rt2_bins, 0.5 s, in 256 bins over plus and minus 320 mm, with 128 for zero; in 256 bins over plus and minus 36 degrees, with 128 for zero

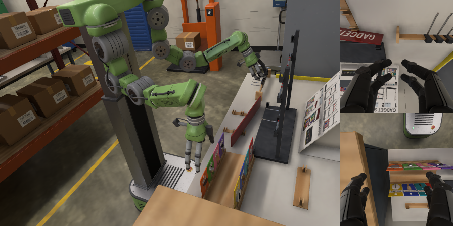R 501 -350 234, 0 0 -100, 0 100 0, 126, tips 18 -74 147, 18 74 147, -18 74 147, -18 -74 147. L 578 396 168, 52 -1 -85, 1 100 -1, 21, tips 19 19 147, 18 -18 147, -18 -18 147, -18 18 146. Base. Camera 791 -913 863, -47 68 -56, 87 46 -17

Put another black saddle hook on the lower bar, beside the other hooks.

0 128 128 128 128 128 128 0 128 128 128 128 128 128 128 128 128 128 128 128 117 163 113 128 127 128 212 128 128 128 128 128 128 128 128 128 128 128 128 128 128 128
